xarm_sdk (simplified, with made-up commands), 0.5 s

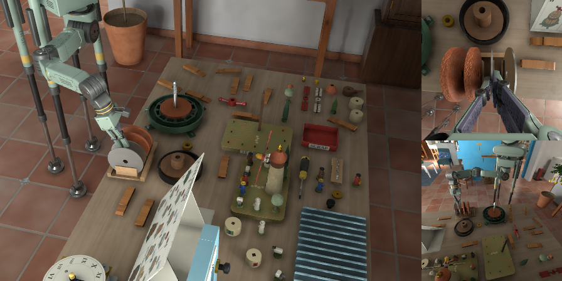R 843 -286 127, 25 18 -95, 56 -83 0, 3. Base. Camera 1916 -996 1251, -50 55 -66, 73 69 2
arm.set_servo_cartesian([842.9, -285.7, 127.3, -179.8, -18.0, 33.9])
arm.set_gripper_position(20)
base.move(0.0, 0.0, 0.0)

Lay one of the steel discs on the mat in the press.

arm.set_servo_cartesian([843.2, -286.2, 178.6, -179.7, -18.0, 33.8])
arm.set_gripper_position(0)
